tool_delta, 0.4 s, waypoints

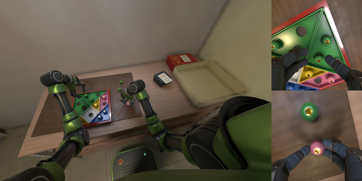R -61 677 379, 0 100 1, 99 1 -11, 23, tips 0 -21 146, 12 19 147, -12 19 147. L -406 593 416, 0 100 0, 34 0 94, 33, tips 0 25 146, 12 -25 146, -12 -25 147. Base. Camera 714, 0 80 60, 100 0 0

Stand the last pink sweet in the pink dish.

R498481447500500492483t500508496i500493497m500493497 L500500500500500500501t500500500i500500500m500500500 B500500500
